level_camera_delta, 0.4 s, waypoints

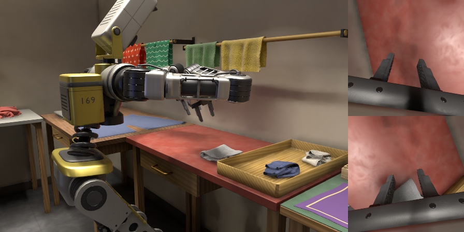R 136 222 1189, 29 90 33, 90 -37 24, 45. L 92 221 1344, 39 92 -4, -90 38 -23, 48. Base. Camera 1130, 0 18 98, 100 2 0

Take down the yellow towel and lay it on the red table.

R531468475512489452503 L503469490515487453500 B500500500
